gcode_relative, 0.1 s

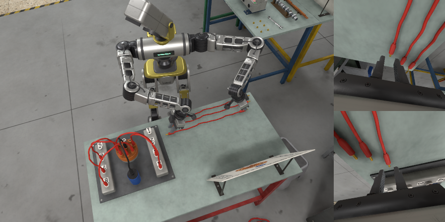R 445 -5 62, 10 -41 -91, 98 21 0, 24. L 348 440 63, -8 42 -91, -98 -21 -1, 24. Base. Camera 1139 -9 1275, -56 -1 -83, 9 99 -7

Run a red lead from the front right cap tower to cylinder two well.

T1 G91 G1 X0.0 Y-0.4 Z0.1
T2 G91 G1 X0.5 Y-0.6 Z-0.1
M100 (base) 0.7 -0.2 -0.1
